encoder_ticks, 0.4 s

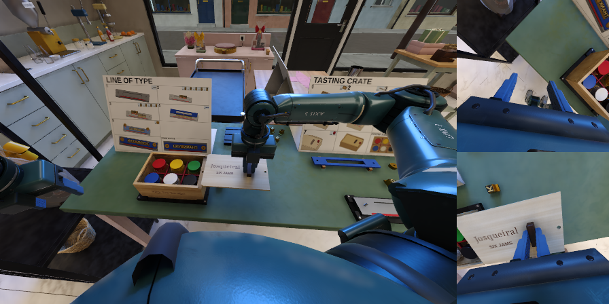R joints 85 52 -87 126 -93 91 96, 363 -182 102, 1 0 -100, -39 -92 0, 13. L joints 67 72 -59 131 -106 94 65, 397 292 149, 31 6 -95, 17 -99 0, 62. Torso joints 407. Base. Head -19 46. Camera 106 -26 476, 66 -23 -72, -32 -95 0
3021,2645,1054,3476,988,3081,3142,13,2813,2864,1372,3541,838,3118,2790,62,407,0,0,2048,1833,2569

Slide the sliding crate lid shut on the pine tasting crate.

3014,2633,1049,3457,991,3082,3125,0,2813,2865,1372,3541,839,3118,2790,62,407,0,0,2048,1834,2569
